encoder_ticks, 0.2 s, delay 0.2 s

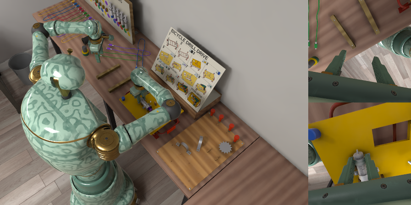R joints 93 15 -100 97 115 -96 28, 428 -17 99, 0 0 -100, 100 -9 0, 25. L joints 103 66 -88 118 137 -119 42, 405 302 227, 0 0 -100, -78 -63 0, 60. Torso joints 363. Base. Camera -129 -698 1349, 39 40 -83, 72 -70 0
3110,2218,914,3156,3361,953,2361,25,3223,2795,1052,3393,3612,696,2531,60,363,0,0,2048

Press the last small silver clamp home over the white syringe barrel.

3095,2217,909,3149,3345,961,2354,16,3223,2793,1051,3390,3613,695,2530,60,362,0,0,2048
